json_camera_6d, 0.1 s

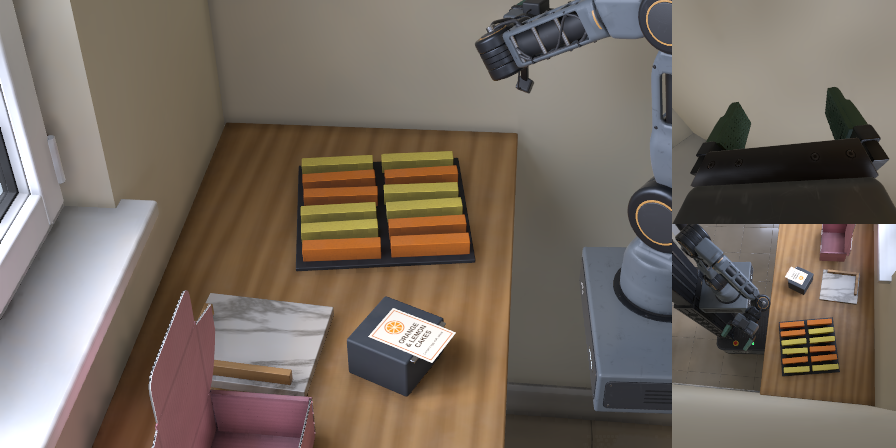R 377 -359 1898, 60 -46 66, -79 -20 58, 94. Camera 1292, -6 -79 -61
{"arm": {"position": [0.377, -0.359, 1.898], "rotation": [0.134, 0.862, 0.489, -0.792, -0.203, 0.576], "gripper": 0.094}}

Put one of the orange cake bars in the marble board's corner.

{"arm": {"position": [0.377, -0.357, 1.900], "rotation": [0.134, 0.862, 0.489, -0.792, -0.203, 0.576], "gripper": 0.094}}
